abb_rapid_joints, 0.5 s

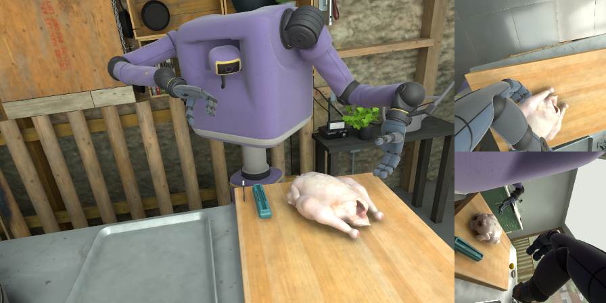R joints 77 28 -94 117 39 -20 1, 369 87 1204, 46 50 -73, -31 86 40, 55, tips 17 5 105, 26 76 106, 7 76 106. L joints -38 10 66 117 77 -85 119, 174 533 1074, 93 -28 -21, 21 -6 98, 83, tips 17 11 104, 26 -92 106, 7 -92 106. Torso joints 550. Camera 967 707 1448, -69 -61 -39, -62 77 -11
T_ROB_R: MoveAbsJ [76.6,27.5,-94.1,117.3,39.5,-20.2,0.8], vmax, fine, tool0;
T_ROB_R: g_MoveTo 55.0;
T_ROB_R: Set_thumb [16.8,4.9,105.5];
T_ROB_R: Set_index [26.3,75.5,106.4];
T_ROB_R: Set_middle [7.2,75.5,106.4];
T_ROB_L: MoveAbsJ [-37.9,10.4,66.3,117.2,76.8,-85.1,118.6], vmax, fine, tool0;
T_ROB_L: g_MoveTo 82.6;
T_ROB_L: Set_thumb [16.7,10.9,103.9];
T_ROB_L: Set_index [26.3,-92.3,106.4];
T_ROB_L: Set_middle [7.2,-92.3,106.4];
Set_torso [549.8];

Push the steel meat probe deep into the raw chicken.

T_ROB_R: MoveAbsJ [75.5,27.5,-94.0,116.5,40.4,-19.7,-0.7], vmax, fine, tool0;
T_ROB_R: g_MoveTo 54.7;
T_ROB_R: Set_thumb [17.0,5.2,105.2];
T_ROB_R: Set_index [26.3,75.9,106.2];
T_ROB_R: Set_middle [7.2,76.1,106.7];
T_ROB_L: MoveAbsJ [-36.0,8.5,61.9,110.3,73.2,-80.8,111.8], vmax, fine, tool0;
T_ROB_L: Set_thumb [17.0,10.8,104.2];
T_ROB_L: Set_index [26.3,-91.9,105.6];
T_ROB_L: Set_middle [7.2,-91.9,105.6];
Set_torso [600.3];
